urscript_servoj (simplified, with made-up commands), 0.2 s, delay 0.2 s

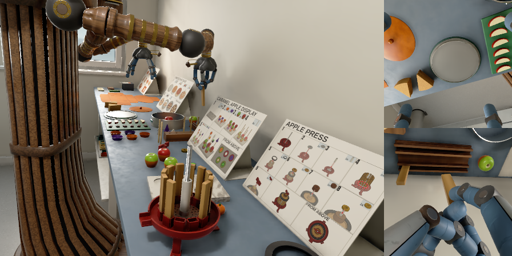R joints -9 81 -79 76 76 -86 12, 619 336 277, 6 21 -98, 31 92 22, 0, tips 0 34 119, 18 -2 180, 0 17 180, 18 0 148. L joints -49 -66 103 139 83 -116 138, 217 601 287, 0 0 -100, 71 -71 0, 195, tips 0 110 179, 110 0 179, 0 -110 179, -110 0 179. Torso joints 447. Base. Camera 495 -1229 479, 5 96 -28, 100 -2 9
right: servoj([-0.1619, 1.4162, -1.3793, 1.3251, 1.3301, -1.4986, 0.2104])
right: rq_move(255)
right: set_thumb([0.000, 0.034, 0.119])
right: set_index([0.018, -0.002, 0.180])
right: set_middle([0.000, 0.017, 0.180])
right: set_ring([0.018, 0.000, 0.148])
left: servoj([-0.8496, -1.1559, 1.8031, 2.4272, 1.4521, -2.0220, 2.4126])
left: rq_move(0)
left: set_thumb([0.000, 0.110, 0.179])
left: set_index([0.110, 0.000, 0.179])
left: set_middle([0.000, -0.110, 0.179])
left: set_ring([-0.110, 0.000, 0.179])
set_torso([0.447])
set_base([0.000, 0.000, 0.0000])

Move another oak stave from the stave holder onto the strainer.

right: servoj([0.0596, 1.4022, -1.3783, 1.5957, 1.3853, -1.5654, 0.1623])
right: set_thumb([0.000, 0.034, 0.120])
right: set_index([0.009, 0.006, 0.175])
right: set_middle([0.007, 0.007, 0.174])
right: set_ring([0.018, 0.000, 0.146])
left: servoj([-0.8492, -1.1559, 1.8023, 2.4258, 1.4501, -2.0220, 2.4107])
